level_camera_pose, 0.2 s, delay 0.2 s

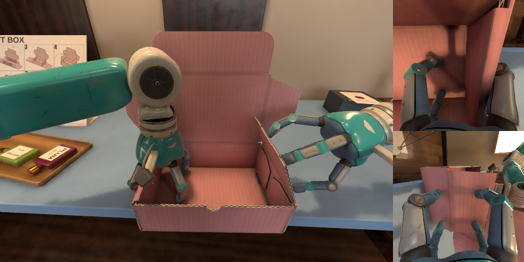R 150 190 220, -87 49 2, -33 -62 71, 81, tips 0 -47 123, 46 0 123, 0 48 123, -46 0 123. L -67 270 241, -4 100 1, -73 -2 -68, 80, tips 0 46 123, 47 0 123, 0 -47 123, -47 0 124. Base. Head 2 31. Camera 1127, 0 52 85, 100 0 0
R537547305413549502467438571081t500500500i500500500m500500500r500500500 L483568310496600501427498432080t500500500i500500500m500500500r500500500 B500500500 E500500

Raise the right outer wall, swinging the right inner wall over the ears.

R533549305433574501449452572083m500501499 L482570311493600502428496431081i495500501m500499500r501500500 E501499
